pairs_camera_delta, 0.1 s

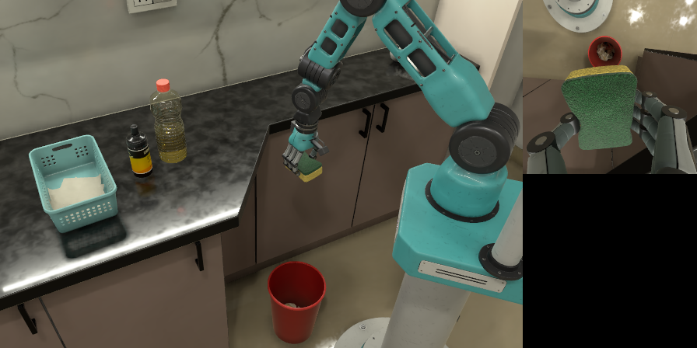R 111 -26 1312, -4 75 66, -82 35 -46, 47, tips 0 -36 122, 19 26 123, 0 26 123, -19 26 124. Camera 1652, 1 -76 -65

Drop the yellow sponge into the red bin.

position x=+2 y=+43 z=+38 rotation rx=-0.2 ry=+0.2 rz=-0.5 grip=-15 thumb thumb_x=+0 thumb_y=+5 thumb_z=+0 index index_x=+0 index_y=-3 index_z=-1 middle middle_x=+0 middle_y=-4 middle_z=-1 ring ring_x=+0 ring_y=-3 ring_z=+0
